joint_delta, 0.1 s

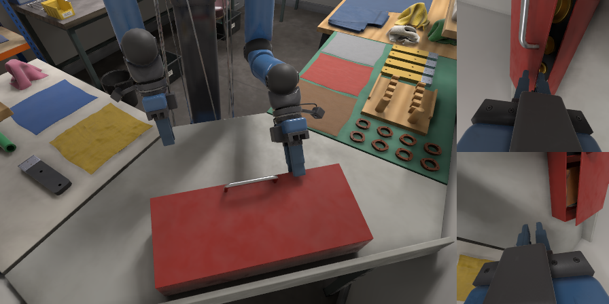R joints -19 8 120 -1 -106 -79, 502 -73 160, 36 11 -93, 92 11 37, 16. L joints 1 4 109 -6 -65 -83, 615 242 134, 75 10 -66, -65 -8 -75, 18. Torso joints 667. Base. Camera 947 58 625, -64 4 -77, 8 100 -2

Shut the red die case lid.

L500498499500503500499 B500500500
